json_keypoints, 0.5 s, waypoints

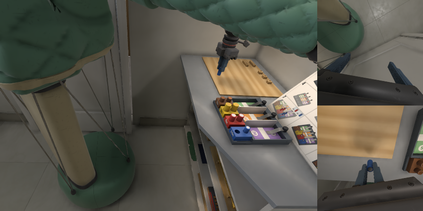R 558 -471 886, 1 0 -100, -54 -84 0, 17. L 14 352 656, 0 0 -100, 0 100 0, 110. Base. Camera -295 -707 1306, 61 44 -65, 63 -77 7
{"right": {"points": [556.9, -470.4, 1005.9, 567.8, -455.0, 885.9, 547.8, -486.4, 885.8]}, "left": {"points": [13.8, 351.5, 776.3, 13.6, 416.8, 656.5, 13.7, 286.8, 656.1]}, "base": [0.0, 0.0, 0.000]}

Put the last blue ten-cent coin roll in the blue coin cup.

{"right": {"points": [401.1, -583.6, 1029.4, 406.9, -575.4, 909.4, 396.0, -592.6, 909.4]}, "left": {"points": [13.7, 351.6, 776.2, 13.4, 417.0, 656.4, 13.4, 287.0, 656.0]}, "base": [-0.1, 0.0, 0.000]}
